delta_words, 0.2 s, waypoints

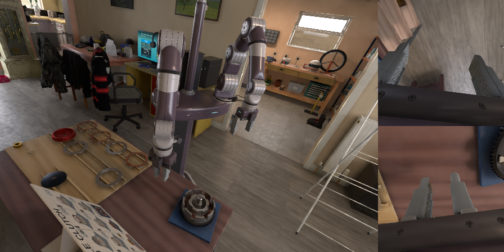R -31 546 502, 3 100 -1, 90 -3 -44, 30. L 325 427 738, 0 100 0, 89 0 46, 94. Base. Camera 665, 8 51 86, 99 -15 0

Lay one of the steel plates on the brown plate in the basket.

R left 49 down 6 away 20 ccw 3 tipleft 1 L right 0 tipaway 0 B500500500
